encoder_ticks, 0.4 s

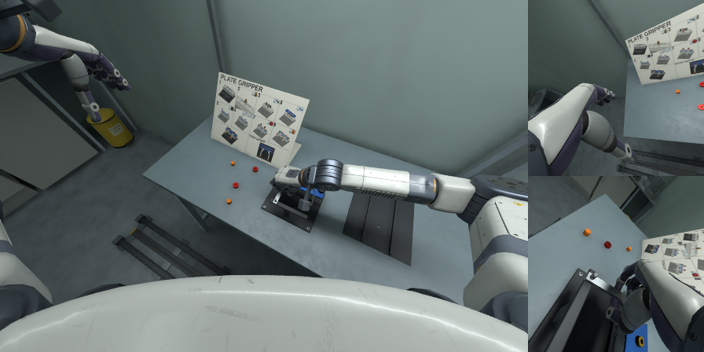R joints 61 47 -90 117 44 -40 21, 458 -61 60, 11 6 -99, 50 86 10, 2, tips 19 34 105, 20 58 108, 6 45 63, -10 43 56, -22 42 51. L joints 63 59 -18 119 70 -113 37, 472 337 413, 0 0 -100, -100 0 0, 96, tips 15 12 123, 21 -106 124, 4 -106 125, -13 -107 122, -28 -104 102. Torso joints 776. Camera 122 1 627, 58 1 -82, 1 -100 0
2745,2588,1019,3380,2552,1597,2289,2,19,34,105,20,58,108,6,45,63,-10,43,56,-22,42,51,2770,2723,1845,3399,2849,766,2466,96,15,12,123,21,-106,124,4,-106,125,-13,-107,122,-28,-104,102,776

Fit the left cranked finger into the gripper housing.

2745,2588,1019,3380,2552,1597,2290,7,18,30,107,19,62,109,6,45,63,-11,43,56,-22,42,51,2771,2723,1844,3398,2849,766,2465,96,15,12,123,21,-106,124,4,-106,125,-13,-107,122,-28,-104,102,776
